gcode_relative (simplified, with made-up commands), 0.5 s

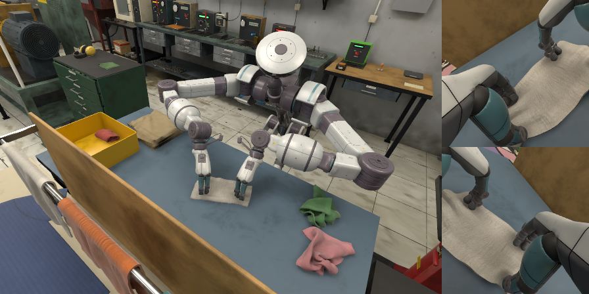R 732 -19 25, 1 1 -100, 76 65 1, 69, tips 21 14 153, 30 103 155, 6 104 154. L 648 141 24, 1 1 -100, -97 -23 -1, 57, tips 21 -19 153, 30 -97 155, 6 -96 154. Base. Camera 1312 462 825, -65 -45 -61, -60 80 5

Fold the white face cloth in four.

T1 G91 G1 X-4.4 Y-3.3 Z0.5 A0.1 B-0.2 C0.0 S82.6
T1 M100 (thumb) -0.2 -6.6 0.0
T1 M100 (index) 1.0 7.1 -0.9
T1 M100 (middle) -0.6 5.7 -0.3
T2 G91 G1 X-5.4 Y-1.0 Z0.1 A0.0 B0.0 C0.0 S71.2
T2 M100 (thumb) 0.8 4.8 0.2
T2 M100 (index) 0.6 -6.9 0.0
T2 M100 (middle) 0.1 -7.7 -0.1
